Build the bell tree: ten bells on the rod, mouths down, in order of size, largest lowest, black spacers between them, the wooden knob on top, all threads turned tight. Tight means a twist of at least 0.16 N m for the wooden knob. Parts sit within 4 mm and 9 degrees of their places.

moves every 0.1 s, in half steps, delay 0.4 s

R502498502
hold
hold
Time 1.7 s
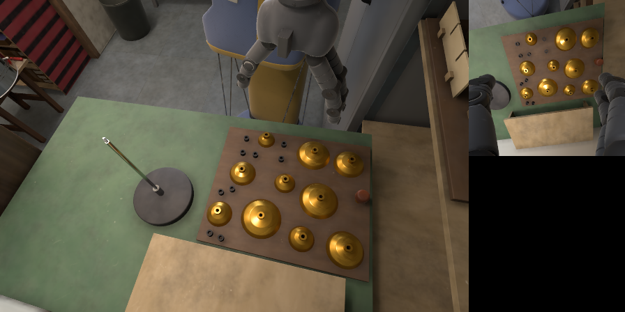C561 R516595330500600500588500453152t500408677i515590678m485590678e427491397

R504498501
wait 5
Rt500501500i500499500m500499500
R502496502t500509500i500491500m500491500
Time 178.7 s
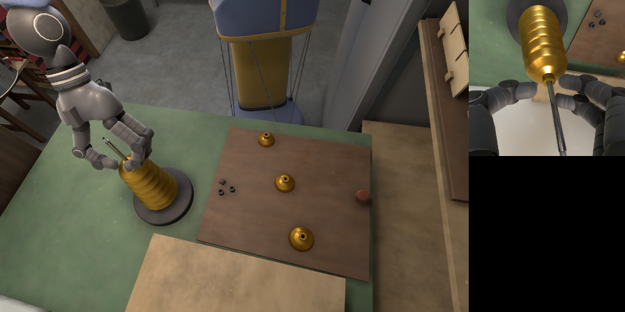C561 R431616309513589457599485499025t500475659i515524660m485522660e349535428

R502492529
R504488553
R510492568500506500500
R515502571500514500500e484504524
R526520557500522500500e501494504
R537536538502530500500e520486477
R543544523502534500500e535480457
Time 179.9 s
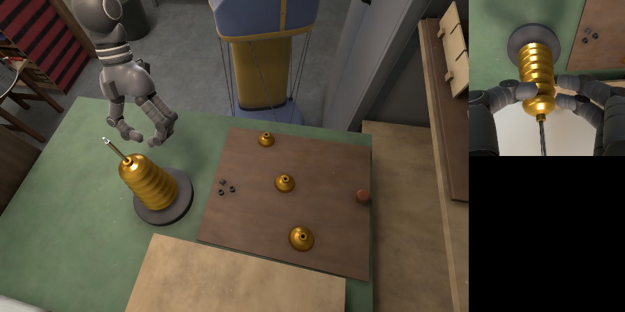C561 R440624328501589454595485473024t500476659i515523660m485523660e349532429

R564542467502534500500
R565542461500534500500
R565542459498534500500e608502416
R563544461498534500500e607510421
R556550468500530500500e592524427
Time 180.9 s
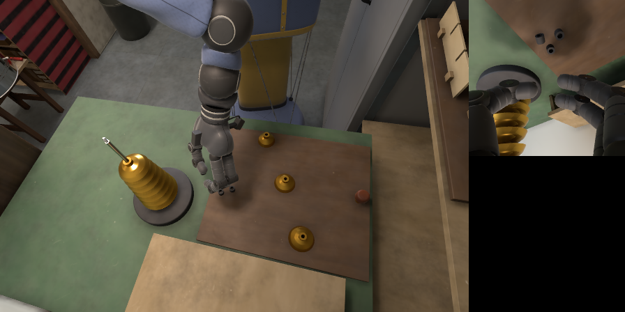C561 R469650313474589463559484421024t500476659i515523660m485523660e401524384

R502524502e498520490
hold
hold
R504498503
hold
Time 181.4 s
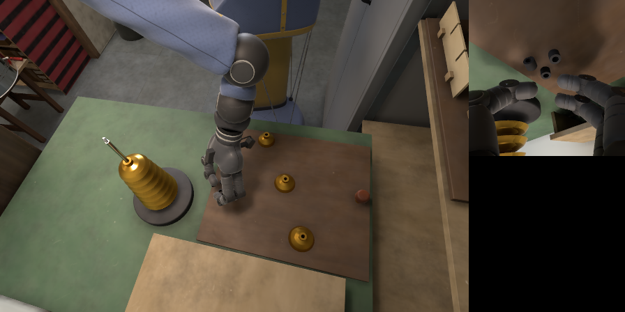C561 R472665312472589464554484418024t500476659i515523660m485523660e409532375

hold
R500502500
R500508500
R500510500
R502510500
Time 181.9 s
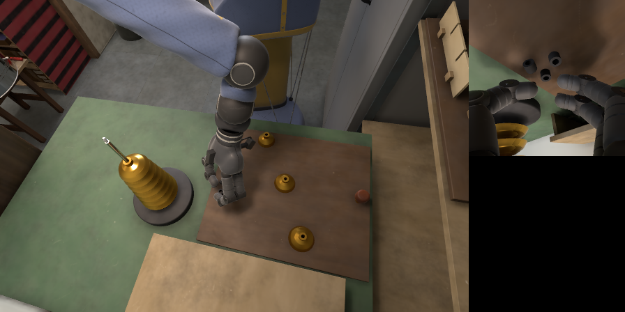C561 R472665312472589464554484418024t500476659i515523660m485523660e410533375

R502508502
R501506504
R502502502
hold
hold
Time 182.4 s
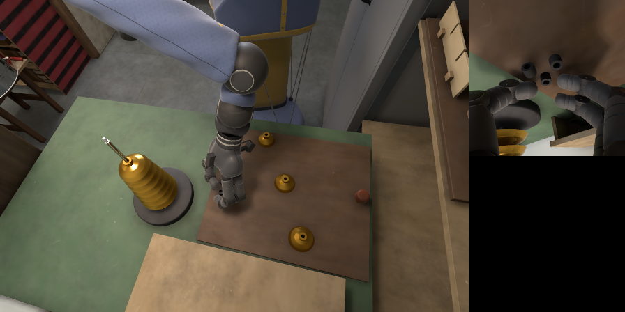C561 R472668311472589464554484418024t500476659i515523660m485523660e410535374

Rt500504500i500496500m500496500
Rt500505500i500495500m500495500
Ri500495500
Rt500503500i500495500m500495500
Rt500503500i500495500m500495500
Rt500503500i500495500m500495500
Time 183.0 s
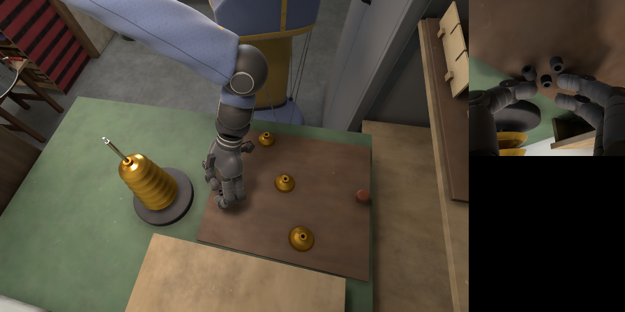C561 R472669311472589464554484418023t500477659i515522660m485522660e410536374

Rt500504500i500495500m500495500
Rt500499500i500499500m500495500
Ri500500499m500495500
Rm500495500
Rt500503499i500498499m500500499
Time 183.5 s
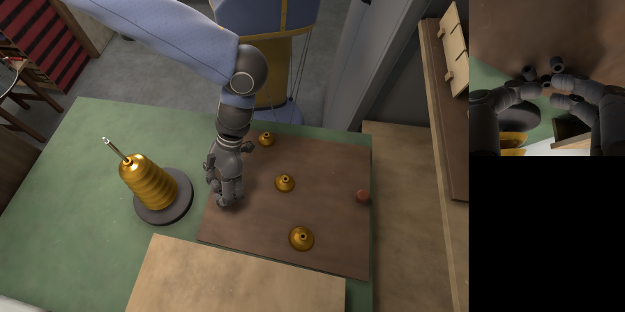C561 R472669311472589464554484418009t500482659i515515660m485514660e409536374

Rt500505498i500496499m500500499
R502494502t500506497i500495498m500500498
R502478502500498500500i500495498m500499499
R501456504500496500500i500494498e490480515
R501428504500494500500m500499500e482462528
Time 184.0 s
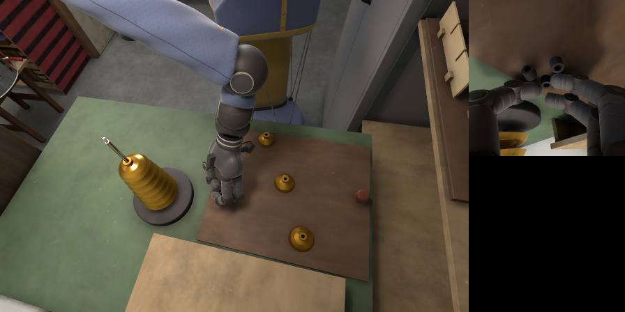C561 R472669311472589464554484418006t500482659i515514660m485508660e409536374

R501404504500490500500t500504498e474454538
R499394504500486500500t500502499i500496498m500501501e469452544
R500392502500484500500e466452547
R494394501500480500500e460458550
R488392502500478500500t500503499e451462557
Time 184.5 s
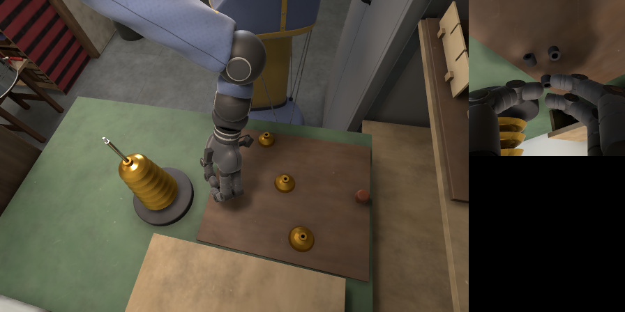C561 R471660311473589463557484419004t500484658i515514660m485508658e407530377

R479394503500474500500t500504498i500495498m500499500e444470560
R475394502502470502500e438478561
R469400503500468502500t500505497i500494497m500499499e431486564
R464404500500464500500m500499499e425494567
R461412502500464500500m500499499e425504565
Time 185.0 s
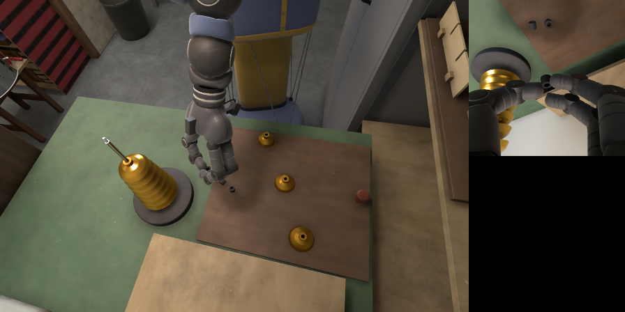C561 R470631311480589459570483430004t500484659i515513660m485508659e397516392

R459416502500464500500t500505498e430510560
R459420502500462500500e437514557
R458424500500464500500e441514554
R443436499500466502500e442522550
R431452499500470502500e440530547
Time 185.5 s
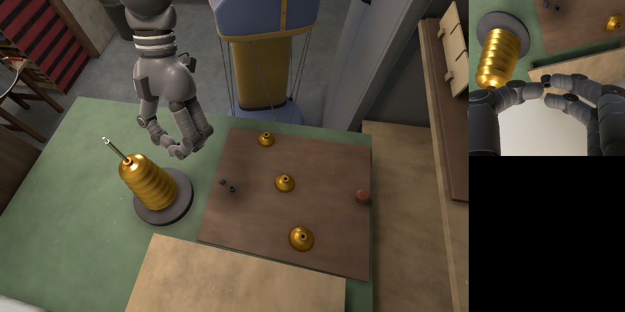C561 R460604311494589455589484457004t500484659i515513660m485507658e378512411

R423476500500476500500e443538544
R421494500500484500500e448540536
R443510501500490500500e460536522
R469518501e474526510
R492512501t500504498
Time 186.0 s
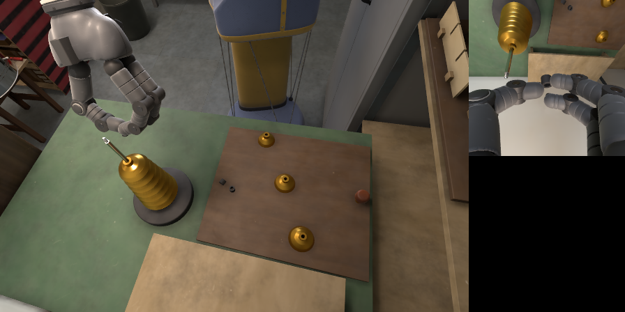C561 R446586311509589455598484488003t500484659i515514660m485507658e362516426

R502502502500500502500t500502499i500495498m500501501
hold
hold
hold
hold
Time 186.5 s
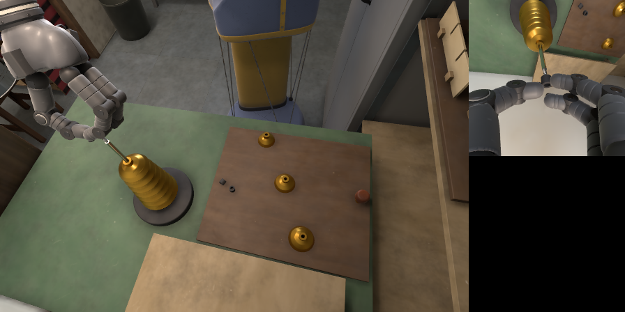C561 R432589310514589457599483497003t500484659i515513660m485507658e353523432

R502498500494500499500
R504498499488500500500
R502502502
R502508502496500499500
R504514501
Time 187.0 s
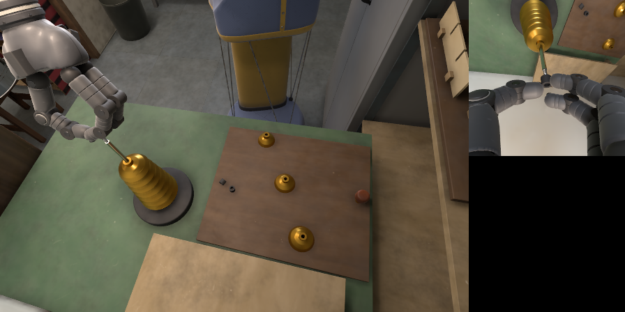C561 R432589310513589457599484497004t500484659i515513660m485508659e353523432

R504518503
R504518503
R502514502
R501506504
hold
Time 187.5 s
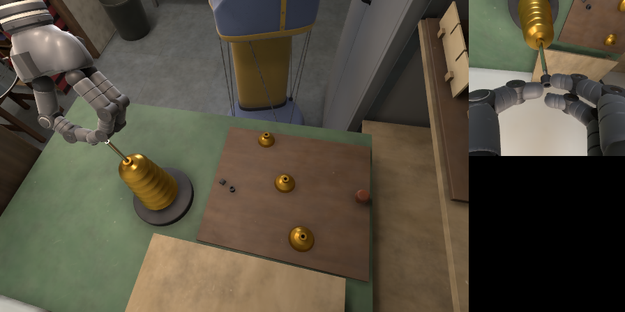C561 R432591310513586452599484498004t500484659i515513660m485508659e350526433

hold
hold
R502520500e496510499
R502548500e491522495
R502564502e485532494
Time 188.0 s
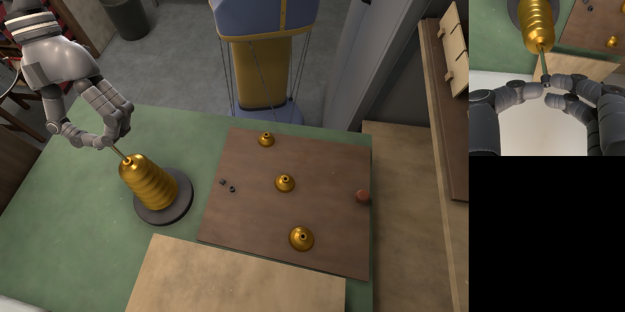C561 R432595310514586452599483498004t500484659i515513660m485508659e349528433

R502570502
R502554500
R502532502i500496498e487534492
R502512502t500501500i500498500e488526496
Rt500499500i500501500m500501500e494514497
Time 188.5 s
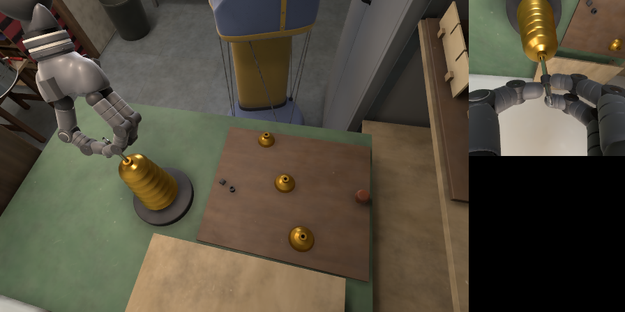C561 R432604310513587452599484498004t500484659i515513660m485508659e348531432

Rt500497500i500502500m500503500
Rt500496500i500503500m500504500
Rt500495500i500504500m500505500
Rt500493500i500509499m500512501
Rt500495500i500507499m500511501
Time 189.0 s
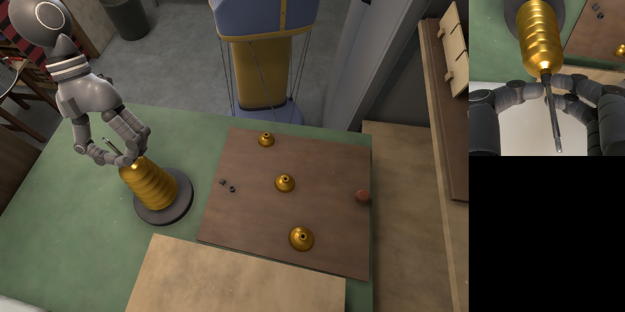C561 R432613310513587452599484498004t500484659i515514661m485508659e346536430

Ri500504500
Ri500501500
Rm500502500
hold
hold
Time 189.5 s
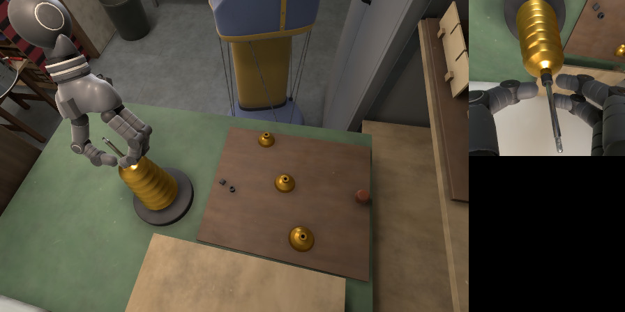C561 R432613310514587452599484498022t500476659i515522660m485519659e346536430

hold
R503492531
R507488560
R520486582e480508535
R535488586504500501500e490496527
R557496563e508484499
R574510532504498501500e527476472
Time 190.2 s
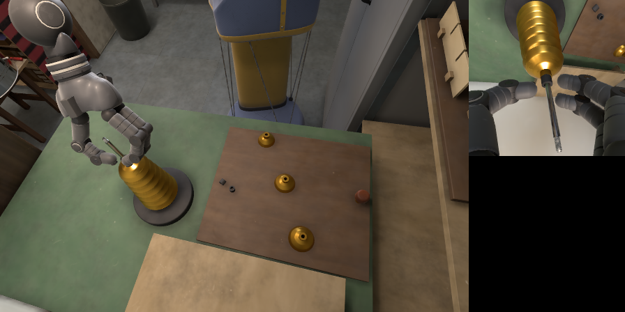C561 R432613312513587452599484498025t500475659i515523660m485523660e345537431

R582524490e547472443
R585532463504498501500
R585536450
R585536448
R585536450e567492423
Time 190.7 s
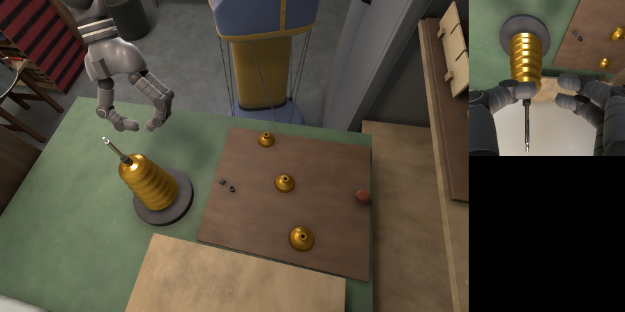C561 R444612329513587452599484498025t500475659i515523660m485523660e346533434

R585534448500500500500e570494424
R583534446e570502424
R585536446e570508428
R583536448500498498500e574512430
R585536446e573516432
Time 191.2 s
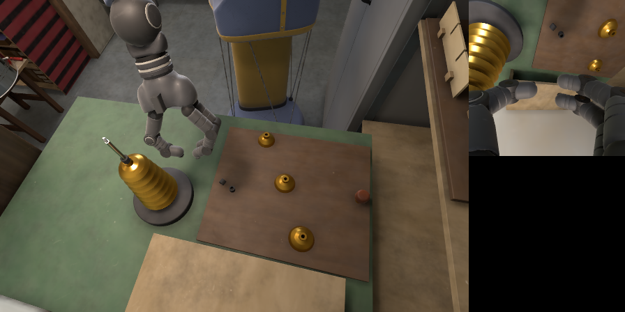C561 R467623316513588455599485499025t500475659i515523660m485523660e365527411

R585536446e577520433
R585536446e579524437
R583534446498500500500e578528441
R583534446e580530444
R583536446e581532446
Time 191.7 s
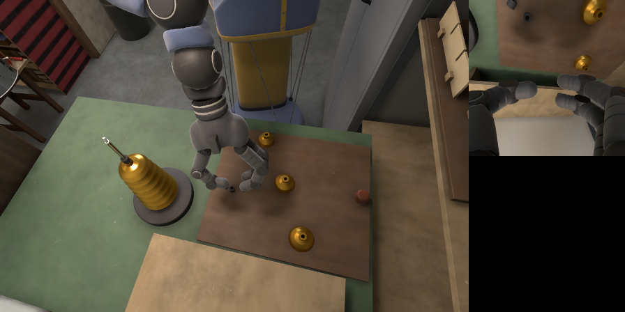C561 R490634300513589456599485499025t500475659i515523660m485523660e388527390

R581540450e581536450
R563548459500500500500e565540457
R545554471e546546465
R525552484e524542475
R511546494e509534483
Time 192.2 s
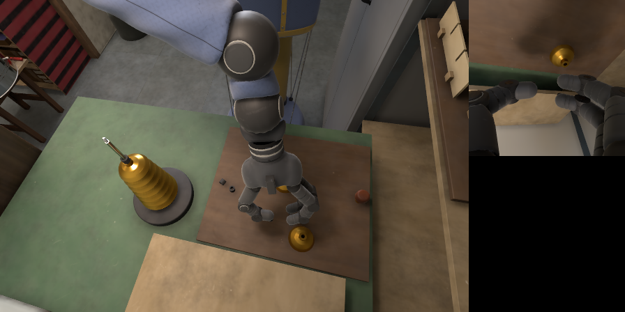C561 R513645285513589457599485499025t500475659i515523660m485523660e412533374

R504524501e502522490
R502504502e496510497
hold
hold
hold
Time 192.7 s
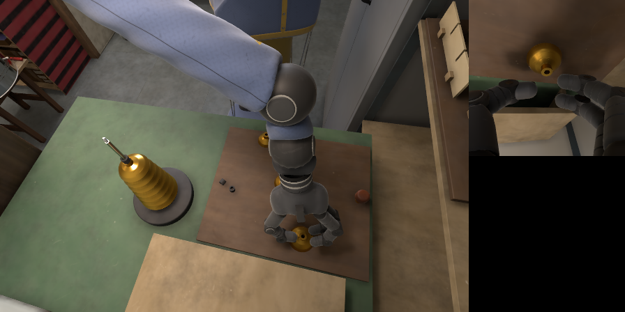C561 R524659277513589457599485499025t500475659i515523660m485523660e425542366

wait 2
R502502502
R504508503
R504512503
R502510502
R502508502
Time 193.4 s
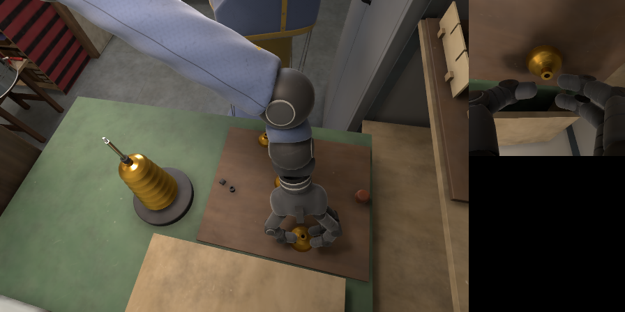C561 R524660277513589457599485499025t500475659i515523660m485523660e425542365

R502506502
R502502502
hold
Rt500505500i500496500m500496500
Rt500506500i500495500m500495500
